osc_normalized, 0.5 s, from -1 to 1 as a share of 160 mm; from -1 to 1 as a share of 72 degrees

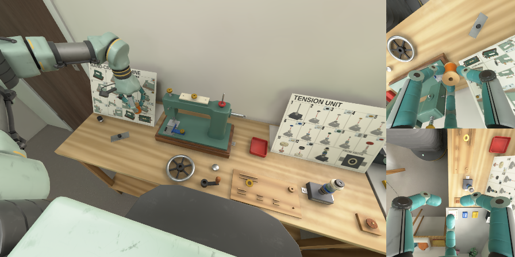R 305 -348 397, 0 0 -100, 86 -51 0, 40, tips 0 -28 133, 24 14 133, -24 14 133. L 504 392 244, 0 0 -100, -3 100 0, 27, tips 0 22 146, 18 -11 146, -19 -11 146. Base. Head 16 51. Camera 99 21 694, 61 17 -77, 27 -96 0

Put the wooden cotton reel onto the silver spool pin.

[0.000, -0.002, -0.001, 0.000, 0.000, 0.000, 0.43, 0.000, 0.000, 0.000, 0.000, 0.000, 0.000, 0.000, 0.000, 0.000, 0.179, -0.652, 0.352, -0.004, 0.001, -0.146, 0.83, 0.000, 0.000, 0.000, 0.001, 0.008, 0.004, 0.000, 0.000, 0.000, 0.000, 0.000, 0.000, 0.000, 0.000]
